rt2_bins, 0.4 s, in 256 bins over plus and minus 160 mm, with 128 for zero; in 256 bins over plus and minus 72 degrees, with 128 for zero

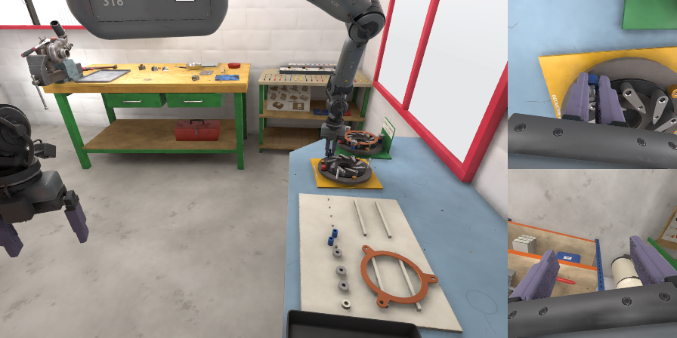R 307 -243 259, 0 0 -100, 0 100 0, 94. L -154 620 54, 0 0 -100, 58 82 0, 15. Base. Camera 753 -5 613, -82 25 -52, 30 95 -1

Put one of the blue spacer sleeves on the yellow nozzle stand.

0 128 128 128 128 128 128 0 128 128 128 128 128 128 175 128 128 128
